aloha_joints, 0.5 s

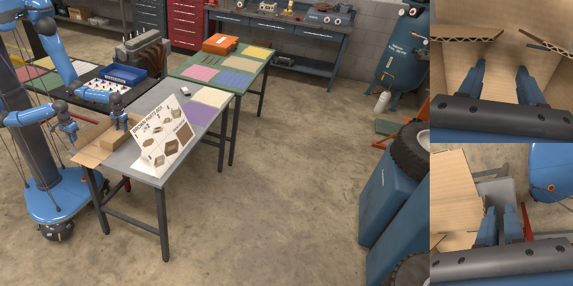R joints -31 -3 112 -2 -105 -61, 378 -43 51, 8 1 -100, -100 -3 -8, 14. L joints -1 11 89 0 -100 -87, 501 211 15, 0 1 -100, 100 3 0, 50. Torso joints 755. Base. Camera 1580 -881 1093, -29 72 -62, 91 42 6
[-0.014, 0.186, 1.555, -0.005, -1.742, -1.527, 0.54, -0.547, -0.056, 1.954, -0.039, -1.824, -1.067, 0.15, 0.755, 0.000, 0.000, 0.000]

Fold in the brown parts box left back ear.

[-0.015, 0.186, 1.534, -0.007, -1.722, -1.526, 0.54, -0.514, 0.047, 1.842, -0.019, -1.852, -1.097, 0.84, 0.755, 0.000, 0.000, 0.000]
